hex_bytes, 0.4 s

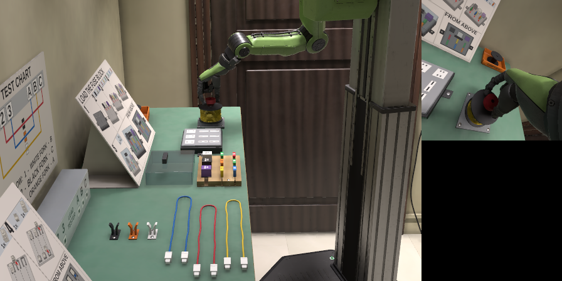R -15 634 1974, 0 100 0, -96 0 27, 11, tips -5 29 124, 34 64 125, 6 45 69, -10 42 62. Base. Camera 1527, -1 37 93, 100 2 0

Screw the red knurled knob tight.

800800800800800800FFF87783A7FF7B97B87E9800800800800800800800800800
